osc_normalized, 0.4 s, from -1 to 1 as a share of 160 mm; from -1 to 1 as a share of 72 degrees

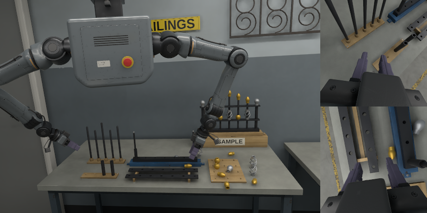R 134 -363 877, 10 43 -90, 97 -25 0, 56. L 276 288 937, 32 -64 -70, -89 -45 0, 29. Base. Camera -1088 -66 1468, 97 -11 -24, -12 -99 -6

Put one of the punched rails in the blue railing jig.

[0.072, 0.467, -0.065, -0.181, 0.044, -0.001, -0.19, 0.000, 0.000, 0.000, 0.000, 0.000, 0.000, 0.39, 0.000, 0.000, 0.000]
